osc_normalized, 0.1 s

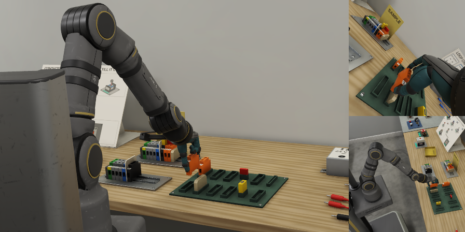R 517 -129 85, 24 -6 -97, 94 -24 25, 36, tips 13 5 105, 12 71 106, 5 37 55. Base. Camera -842 -444 555, 94 25 -24, 24 -97 -7

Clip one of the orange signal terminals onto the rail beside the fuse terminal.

[0.041, 0.128, -0.012, 0.000, 0.000, 0.000, 0.48, 0.000, 0.000, 0.000, 0.000, 0.000, 0.000, 0.000, 0.000, -0.009, 0.000, 0.000, 0.000]
